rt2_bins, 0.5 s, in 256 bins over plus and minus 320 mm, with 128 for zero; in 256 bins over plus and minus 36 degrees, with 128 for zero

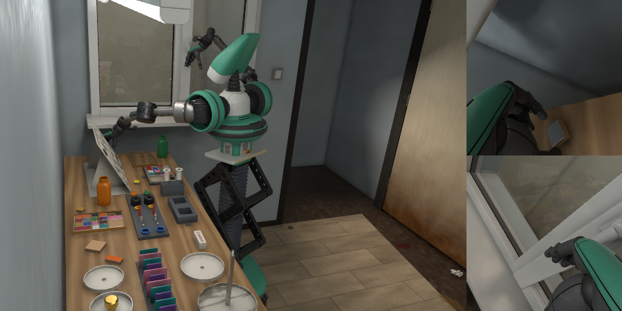R 496 -200 522, 0 0 -100, 100 -1 0, 96, tips 15 -12 123, 21 106 124, 4 106 125, -13 106 121, -28 104 102. L 692 266 33, 0 28 -96, -100 4 1, 26, tips 15 -18 124, 15 -75 125, 7 -44 74, -10 -40 66, -21 -39 59. Base. Camera -1209 1582 933, 56 -74 -36, -77 -63 9

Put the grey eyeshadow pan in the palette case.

0 128 128 128 128 128 128 0 128 128 128 128 128 128 128 128 128 128 128 128 128 128 128 128 128 124 128 130 130 215 128 126 128 128 131 128 128 128 128 128 128 128 128 128 128 128 128 128
